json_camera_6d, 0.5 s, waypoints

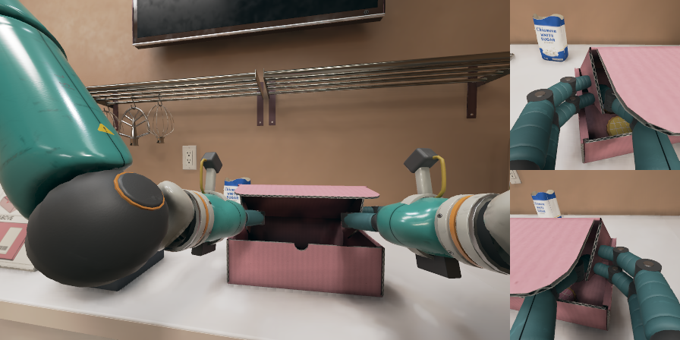R 174 80 311, -8 19 98, 100 2 8, 1, tips 0 -10 145, 12 11 147, -12 5 145. L -21 82 342, 33 20 92, 94 0 -34, 0, tips 0 8 145, 12 -11 146, -12 -7 145. Base. Head 9 2. Camera 1107, 0 -100 -3
{"right": {"position": [0.174, 0.080, 0.311], "rotation": [-0.001, -0.982, 0.190, 0.996, 0.016, 0.083], "gripper": 0.001, "thumb": [0.000, -0.010, 0.145], "index": [0.012, 0.011, 0.147], "middle": [-0.012, 0.005, 0.145]}, "left": {"position": [-0.021, 0.082, 0.342], "rotation": [0.068, -0.981, 0.183, 0.942, 0.003, -0.336], "gripper": 0.000, "thumb": [0.000, 0.008, 0.145], "index": [0.012, -0.011, 0.146], "middle": [-0.012, -0.007, 0.145]}, "base": [0.000, 0.000, 0.000], "head": [0.162, 0.027]}

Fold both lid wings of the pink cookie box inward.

{"right": {"position": [0.177, 0.081, 0.313], "rotation": [-0.007, -0.980, 0.200, 0.995, 0.014, 0.103], "gripper": 0.003, "thumb": [0.000, -0.012, 0.145], "index": [0.012, 0.012, 0.147], "middle": [-0.012, 0.007, 0.145]}, "left": {"position": [-0.015, 0.084, 0.341], "rotation": [0.075, -0.979, 0.191, 0.936, 0.003, -0.352], "gripper": 0.000, "thumb": [0.000, 0.001, 0.140], "index": [0.012, 0.005, 0.139], "middle": [-0.012, -0.007, 0.146]}, "base": [0.000, 0.000, 0.000], "head": [0.160, 0.028]}
